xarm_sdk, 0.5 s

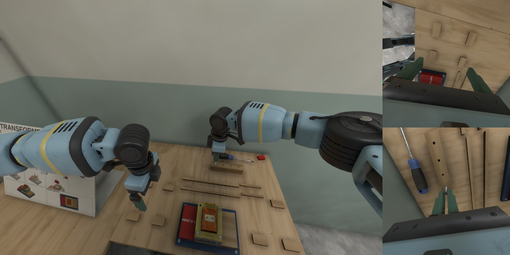R 581 -111 82, 0 -1 -100, -98 18 0, 8. L 409 135 132, 0 0 -100, 99 -15 0, 106. Head 0 38. Camera 182 0 564, 79 0 -62, 0 -100 0
right.set_servo_cartesian([580.6, -111.4, 81.5, 179.9, -0.6, -100.3])
right.set_gripper_position(63)
left.set_servo_cartesian([409.4, 134.6, 131.7, 179.8, -0.3, 81.1])
left.set_gripper_position(821)
head.move(0.0, 38.1)

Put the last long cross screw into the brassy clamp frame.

right.set_servo_cartesian([556.2, -106.7, 127.6, 179.8, -0.6, -100.2])
right.set_gripper_position(42)
left.set_servo_cartesian([409.4, 134.7, 131.7, 179.8, -0.3, 81.1])
